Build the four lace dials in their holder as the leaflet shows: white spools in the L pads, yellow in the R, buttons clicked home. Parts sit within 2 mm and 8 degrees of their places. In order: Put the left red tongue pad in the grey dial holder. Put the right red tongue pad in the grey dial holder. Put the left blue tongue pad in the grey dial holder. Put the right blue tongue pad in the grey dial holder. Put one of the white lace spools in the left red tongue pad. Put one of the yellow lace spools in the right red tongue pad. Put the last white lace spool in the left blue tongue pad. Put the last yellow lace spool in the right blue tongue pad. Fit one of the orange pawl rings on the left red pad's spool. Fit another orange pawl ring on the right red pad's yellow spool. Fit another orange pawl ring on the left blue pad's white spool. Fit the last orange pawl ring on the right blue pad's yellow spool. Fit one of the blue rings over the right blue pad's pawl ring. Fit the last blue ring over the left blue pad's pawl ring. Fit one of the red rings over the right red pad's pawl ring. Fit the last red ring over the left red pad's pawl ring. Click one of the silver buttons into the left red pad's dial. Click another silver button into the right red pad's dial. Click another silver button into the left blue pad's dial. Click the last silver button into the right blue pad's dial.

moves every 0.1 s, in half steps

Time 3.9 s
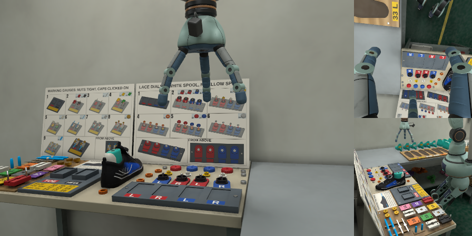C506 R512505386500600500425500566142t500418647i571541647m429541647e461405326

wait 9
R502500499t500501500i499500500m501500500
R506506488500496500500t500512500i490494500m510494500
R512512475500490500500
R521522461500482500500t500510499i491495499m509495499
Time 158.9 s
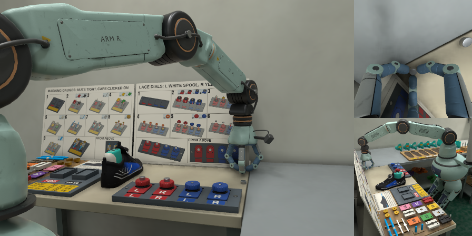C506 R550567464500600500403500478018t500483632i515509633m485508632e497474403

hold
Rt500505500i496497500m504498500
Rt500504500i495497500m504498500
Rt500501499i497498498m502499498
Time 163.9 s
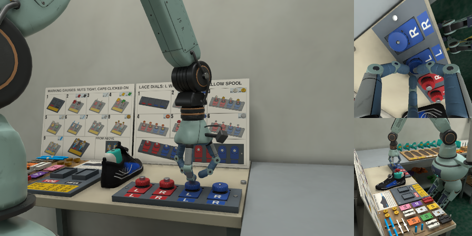C506 R510556419500600500402500480018t500483632i515509632m485508633e475422383

R555496532500524500500
R576502542500532500500
R587508548500536500500m499500500
R592512551500538500500
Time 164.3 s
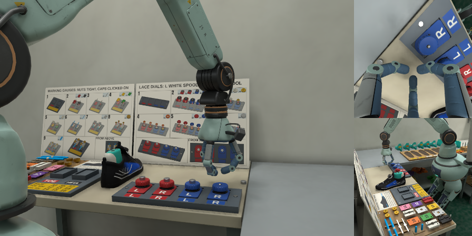C506 R527557429499600500400499505018t500483633i515509632m485509633e483429386

R587512550500536498500
R574514542502532498500
R558516533502528500500
R539518521502524500500
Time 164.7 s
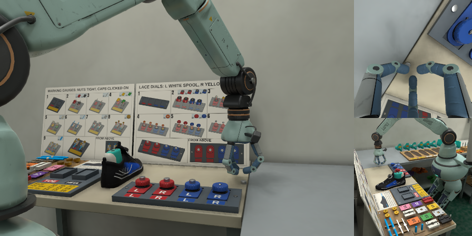C506 R542560437499600500404499528018t500483633i515509632m485509633e491442391

R523516512502518498500
R509508506
hold
R498500500500500500500
hold
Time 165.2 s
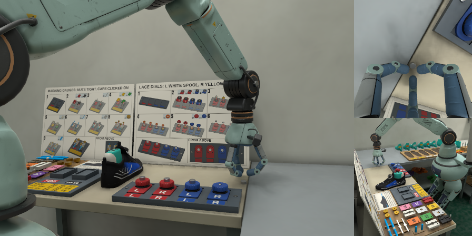C506 R544562439500600500406500534018t500483633i515509632m485509633e493445392

hold
R500508500
R502516500
R502520500
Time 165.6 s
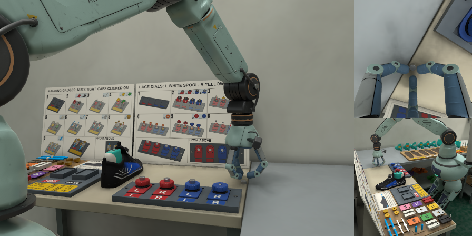C506 R544564438500600500406500534018t500483633i515509632m485509633e494446392

R500520500
R500516500
R500512500
hold
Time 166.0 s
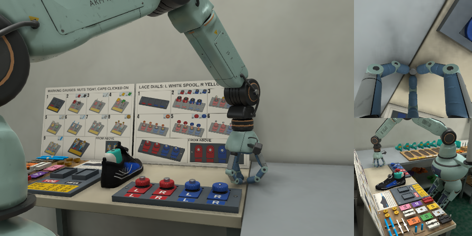C506 R544567438500600500406500534018t500483633i515509632m485509633e495449393

hold
hold
Rt500505500i496498500m504498500
hold
Rt500505500i496498500m505498500
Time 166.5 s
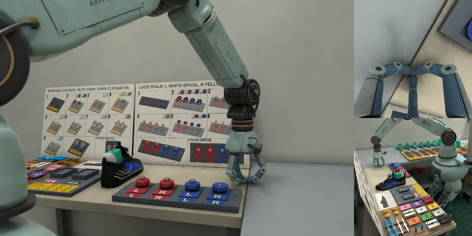C506 R544567438500600500406500534012t500487633i512507633m488507633e495449393

Rt500499500i500499500m505497500
Rt500501498i498498498m502498498
Rt500504497i494496496m505497495
Rt500506497i493496495m505497495
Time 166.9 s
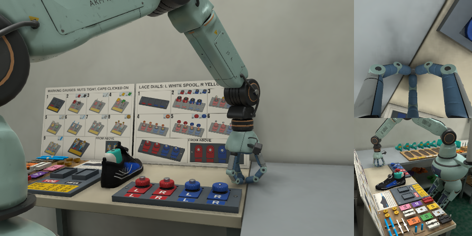C506 R544567438500600500406500534010t500487632i512507632m489506632e495449393

Rt500503498i495498497m503499497
R500496500t500504498i495497497m504498497
R500490500i494496496m505497497
R495480493i493496495m506497496
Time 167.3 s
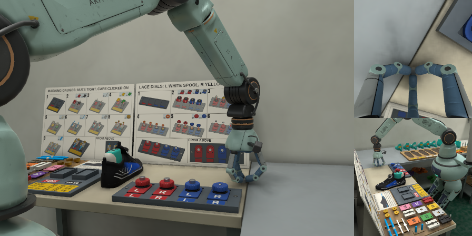C506 R544566438500600500406500534010t500487632i512507632m489506632e494448393

R484472481t500505497i493495495
R473466467i492495494m507496495
R462466451
R453470440
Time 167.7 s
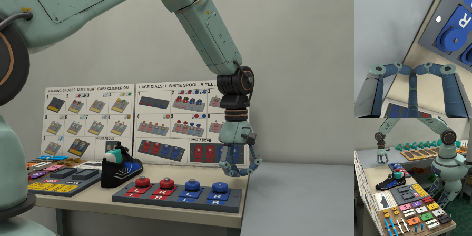C506 R537559430500600500406500534010t500487632i512507632m489506632e490438388

R449474437t500506496
R451478440i491494493m508496494
R456482443t500507496i490494493m509495494
R462490453
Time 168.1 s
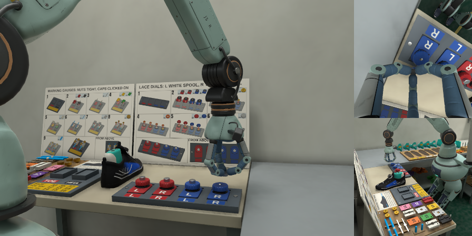C506 R527554417501600501406500534010t500487632i512507632m489506632e483426381

R471498465
R484506479
R494514491
R500514498
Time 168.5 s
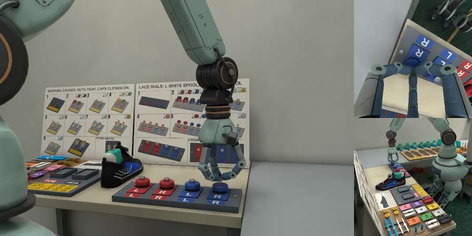C506 R523556413500600500406500534010t500488632i512507632m489506632e482423380

R500506502
hold
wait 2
R502502500
R502504500
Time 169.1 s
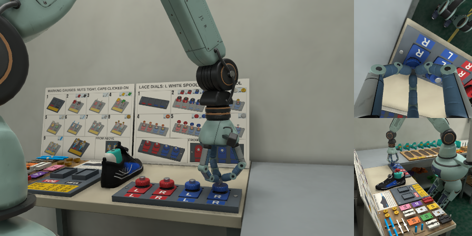C506 R524556413500600500406500534010t500488632i512507632m489506632e482424380

R502508500
R502510500
R500510500
R500510500
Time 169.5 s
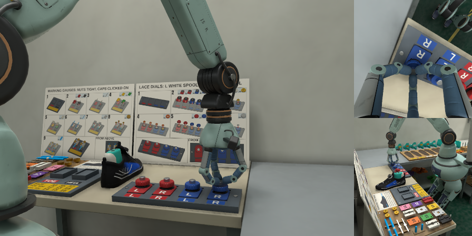C506 R524558413500600500406500534010t500488632i512507632m489506632e483425381

R500512500
R500510500
R498502500
R498500500
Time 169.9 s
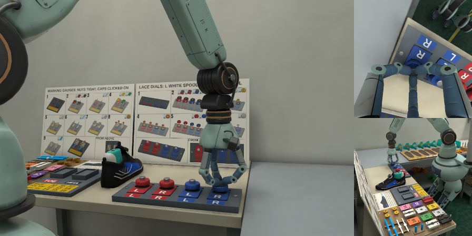C506 R524558413500600500406500534010t500488632i512507632m489507632e483425381

hold
R500500500
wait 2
Rt500504497i494495495m506497496
Rt500501499i498499499m501499499
Rt500498500i501501500m499501500
Rt500496500i503502500m497502500
Rt500493500i506504500m494504500
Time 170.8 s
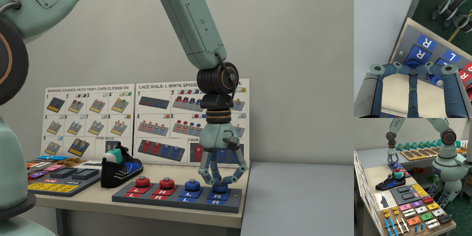C506 R524558413500600500406500534015t500485632i513508632m487508633e483425381

Rt500486502i513507500m487507500
Rt500488501i510505500m490506500
hold
Rt500498499
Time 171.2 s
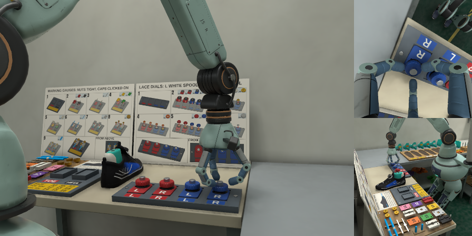C506 R524558413500600500406500534039t500472633i524514632m476514633e483425381

hold
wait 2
R500496500
R500486500
R498474498
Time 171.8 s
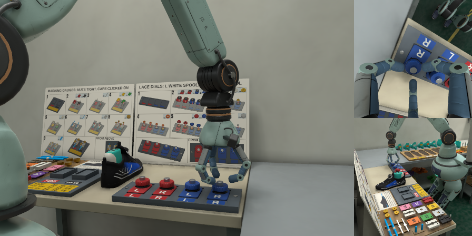C506 R524556413500600500406500534039t500472632i524514632m476514633e483424380

R498456498
R500434498
R499414494
R495408487
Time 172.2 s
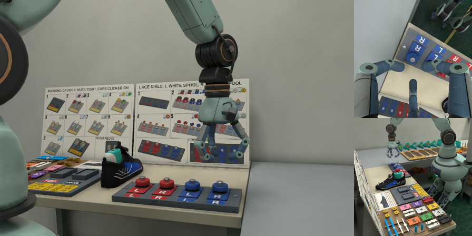C506 R523541412500600500406500534040t500472632i524514632m476514633e476417375

R494418479
R493434473
R493456473
R494474479
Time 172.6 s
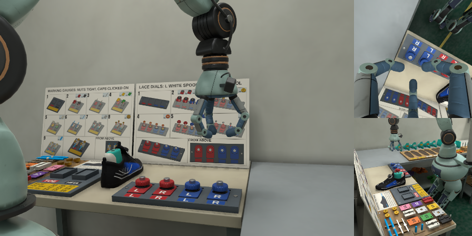C506 R522528406500600500406500534040t500472632i524514632m476514633e469409366

R496488491
hold
hold
hold
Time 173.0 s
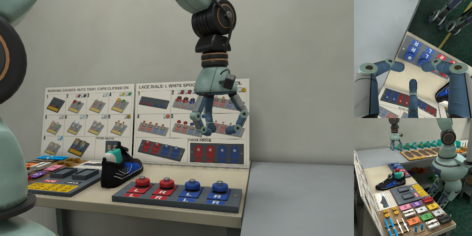C506 R521527406500600500406500534040t500472632i524514632m476514633e467408365

hold
hold
hold
hold
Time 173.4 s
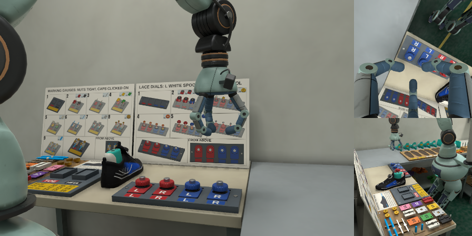C506 R521527406500600500406500534040t500472632i524514632m476514633e467408365

hold
hold
hold
hold
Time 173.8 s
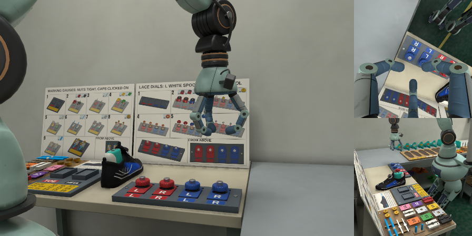C506 R521527406500600500406500534040t500472632i524514632m476514633e467408365

done
